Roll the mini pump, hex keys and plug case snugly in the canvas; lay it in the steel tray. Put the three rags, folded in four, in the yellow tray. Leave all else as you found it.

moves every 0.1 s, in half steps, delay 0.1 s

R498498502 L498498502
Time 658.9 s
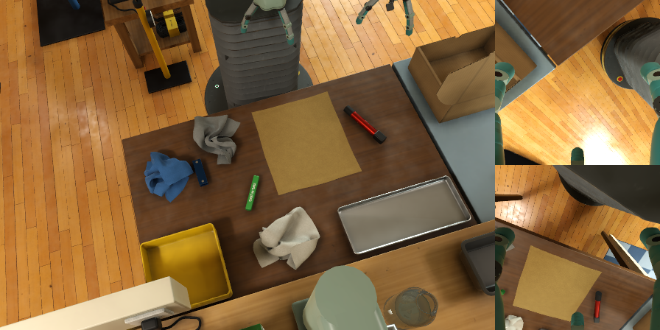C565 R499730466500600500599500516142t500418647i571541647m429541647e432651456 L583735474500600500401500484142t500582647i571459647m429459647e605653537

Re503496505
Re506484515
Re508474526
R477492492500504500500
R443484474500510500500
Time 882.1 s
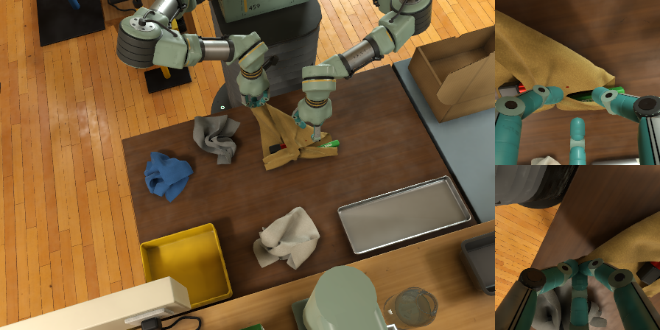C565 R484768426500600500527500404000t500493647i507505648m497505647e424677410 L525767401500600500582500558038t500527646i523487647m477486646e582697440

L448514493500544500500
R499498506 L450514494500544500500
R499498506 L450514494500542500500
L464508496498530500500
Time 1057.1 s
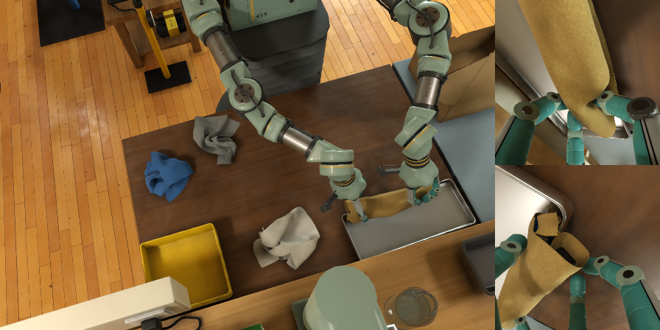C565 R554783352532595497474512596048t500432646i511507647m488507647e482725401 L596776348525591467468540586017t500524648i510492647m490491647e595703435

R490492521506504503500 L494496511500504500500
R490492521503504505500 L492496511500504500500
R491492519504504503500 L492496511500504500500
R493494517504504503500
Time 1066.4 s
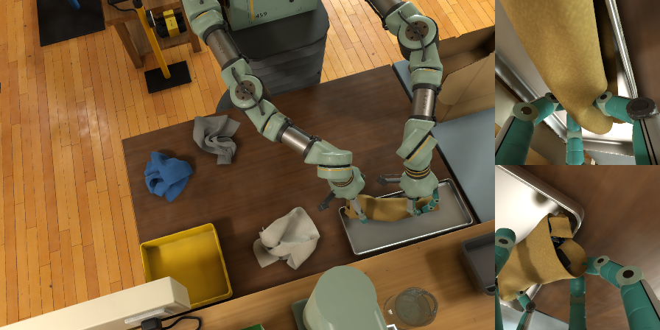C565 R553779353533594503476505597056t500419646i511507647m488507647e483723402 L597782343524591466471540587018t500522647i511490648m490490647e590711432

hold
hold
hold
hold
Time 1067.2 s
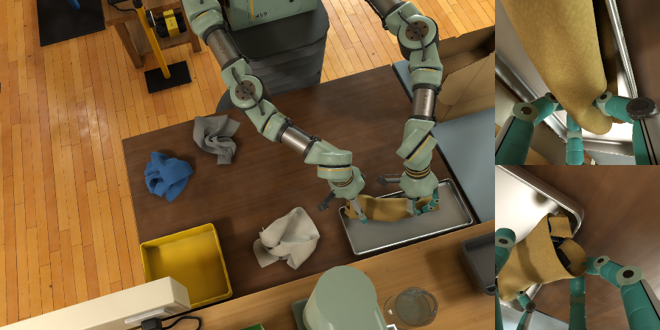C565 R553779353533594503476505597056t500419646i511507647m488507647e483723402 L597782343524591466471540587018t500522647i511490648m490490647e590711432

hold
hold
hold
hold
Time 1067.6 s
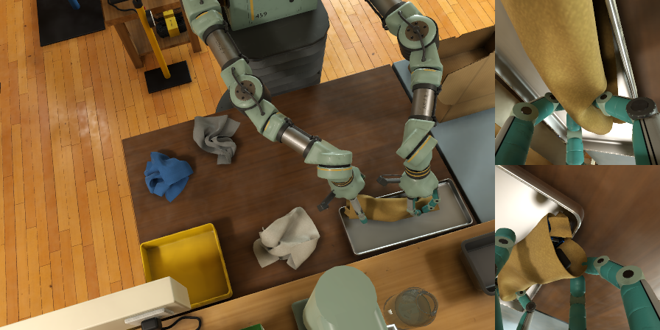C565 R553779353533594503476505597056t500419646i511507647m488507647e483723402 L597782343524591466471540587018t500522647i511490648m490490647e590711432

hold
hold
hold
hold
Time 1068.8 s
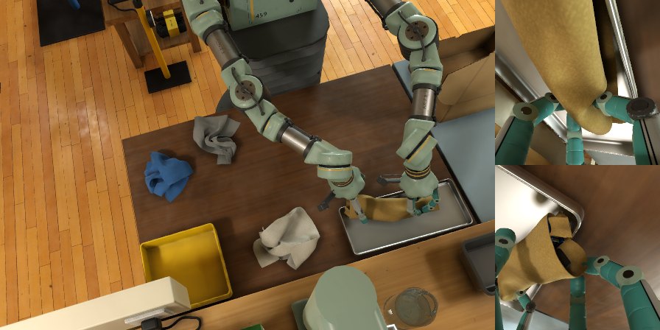C565 R553779353533594503476505597056t500419646i511507647m488507647e483723402 L597782343524591466471540587018t500522647i511490648m490490647e590711432

hold
hold
hold
hold
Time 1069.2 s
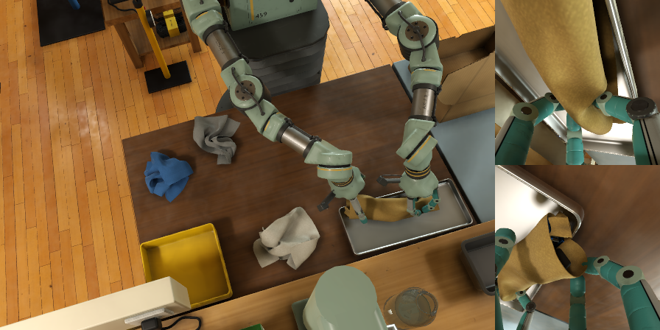C565 R553779353533594503476505597056t500419646i511507647m488507647e483723402 L597782343524591466471540587018t500522647i511490648m490490647e590711432

hold
hold
hold
hold
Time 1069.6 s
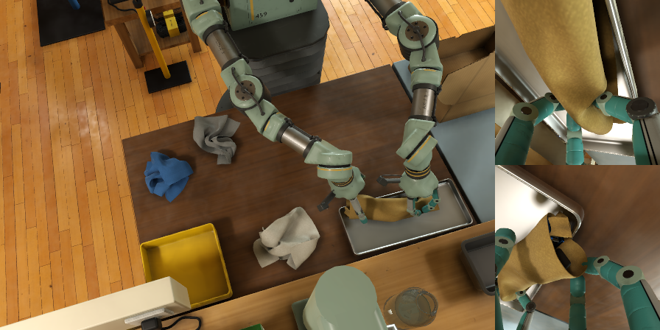C565 R553779353533594503476505597056t500419646i511507647m488507647e483723402 L597782343524591466471540587018t500522647i511490648m490490647e590711432

hold
hold
hold
hold
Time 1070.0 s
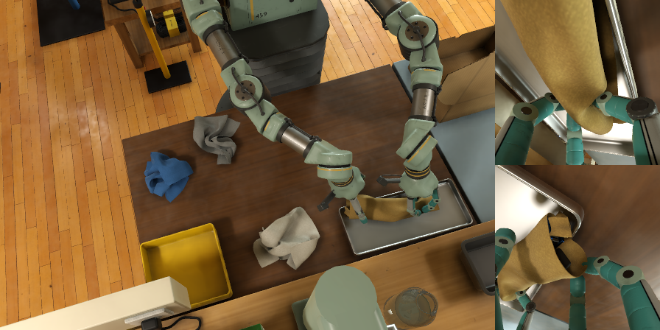C565 R553779353533594503476505597056t500419646i511507647m488507647e483723402 L597782343524591466471540587018t500522647i511490648m490490647e590711432

hold
hold
hold
hold
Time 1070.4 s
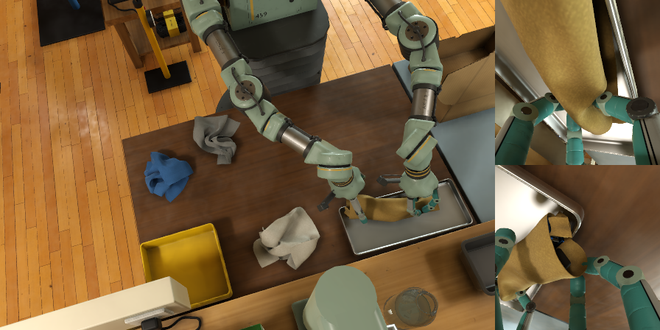C565 R553779353533594503476505597056t500419646i511507647m488507647e483723402 L597782343524591466471540587018t500522647i511490648m490490647e590711432

hold
hold
hold
hold
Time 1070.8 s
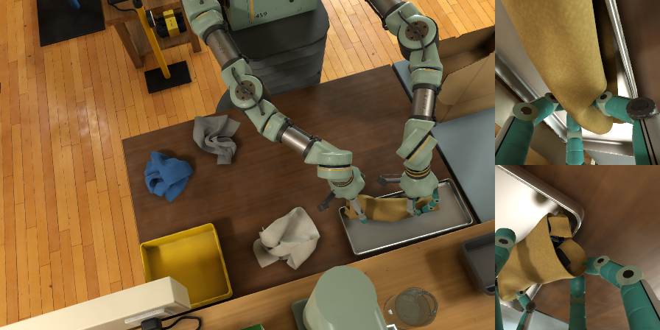C565 R553779353533594503476505597056t500419646i511507647m488507647e483723402 L597782343524591466471540587018t500522647i511490648m490490647e590711432

hold
hold
hold
hold
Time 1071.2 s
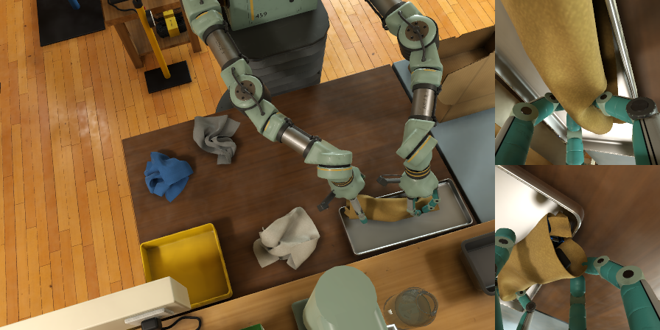C565 R553779353533594503476505597056t500419646i511507647m488507647e483723402 L597782343524591466471540587018t500522647i511490648m490490647e590711432

hold
hold
hold
hold
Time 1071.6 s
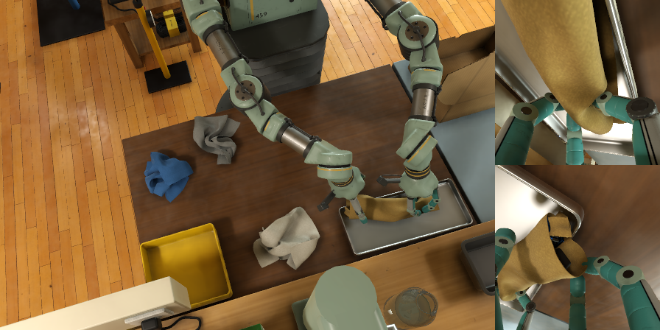C565 R553779353533594503476505597056t500419646i511507647m488507647e483723402 L597782343524591466471540587018t500522647i511490648m490490647e590711432

hold
hold
hold
hold
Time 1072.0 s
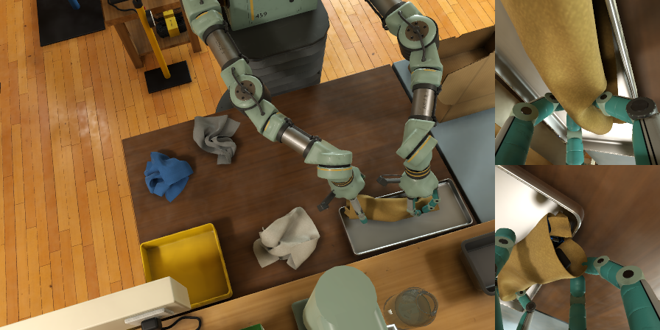C565 R553779353533594503476505597056t500419646i511507647m488507647e483723402 L597782343524591466471540587018t500522647i511490648m490490647e590711432

hold
hold
hold
hold
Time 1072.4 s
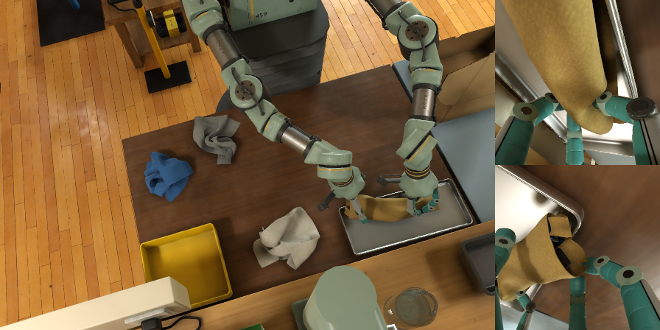C565 R553779353533594503476505597056t500419646i511507647m488507647e483723402 L597782343524591466471540587018t500522647i511490648m490490647e590711432

hold
hold
hold
hold
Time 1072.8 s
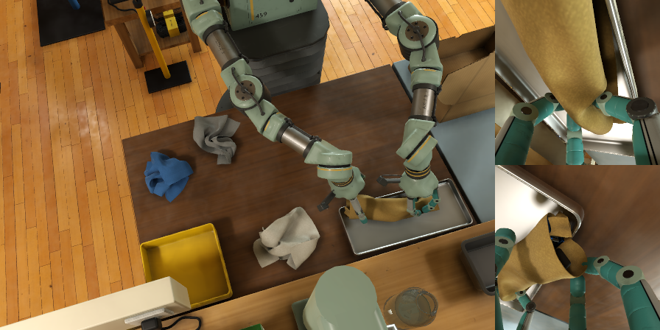C565 R553779353533594503476505597056t500419646i511507647m488507647e483723402 L597782343524591466471540587018t500522647i511490648m490490647e590711432

hold
hold
hold
hold
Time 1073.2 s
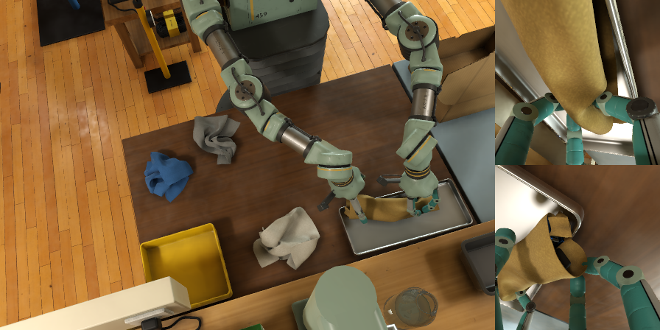C565 R553779353533594503476505597056t500419646i511507647m488507647e483723402 L597782343524591466471540587018t500522647i511490648m490490647e590711432

hold
hold
hold
hold
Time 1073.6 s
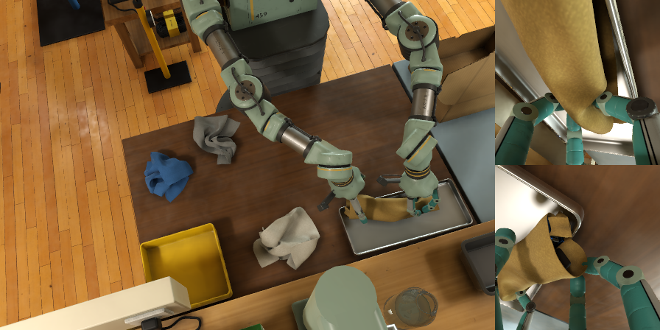C565 R553779353533594503476505597056t500419646i511507647m488507647e483723402 L597782343524591466471540587018t500522647i511490648m490490647e590711432

hold
hold
hold
hold
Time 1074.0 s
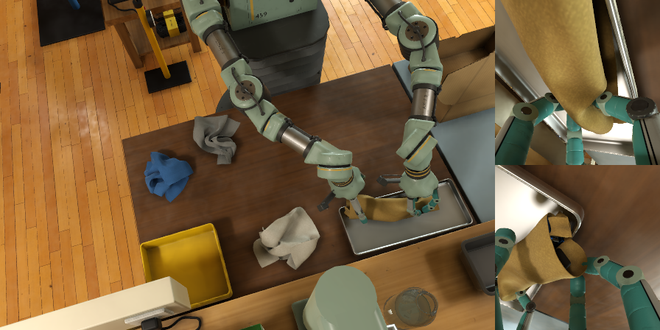C565 R553779353533594503476505597056t500419646i511507647m488507647e483723402 L597782343524591466471540587018t500522647i511490648m490490647e590711432

hold
hold
hold
hold
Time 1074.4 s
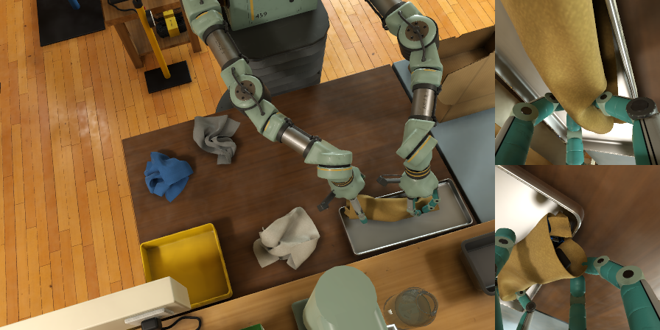C565 R553779353533594503476505597056t500419646i511507647m488507647e483723402 L597782343524591466471540587018t500522647i511490648m490490647e590711432

hold
hold
hold
hold
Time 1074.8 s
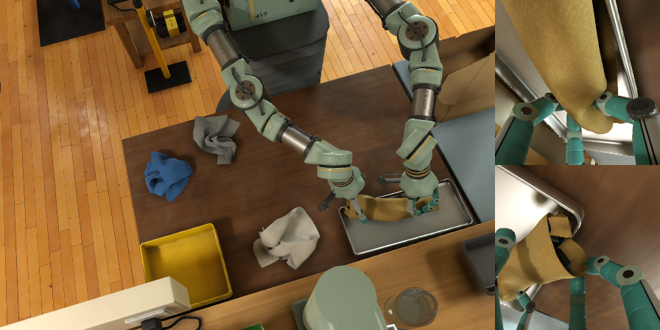C565 R553779353533594503476505597056t500419646i511507647m488507647e483723402 L597782343524591466471540587018t500522647i511490648m490490647e590711432

hold
hold
hold
hold
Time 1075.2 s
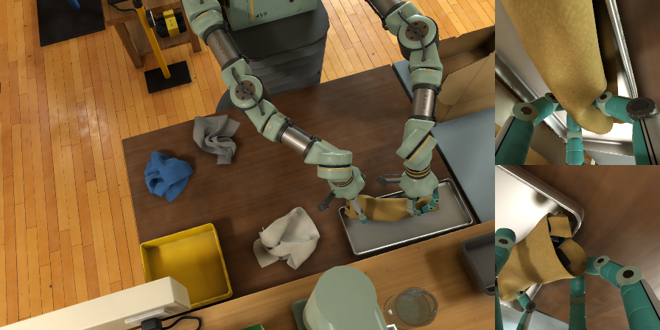C565 R553779353533594503476505597056t500419646i511507647m488507647e483723402 L597782343524591466471540587018t500522647i511490648m490490647e590711432

hold
hold
hold
hold
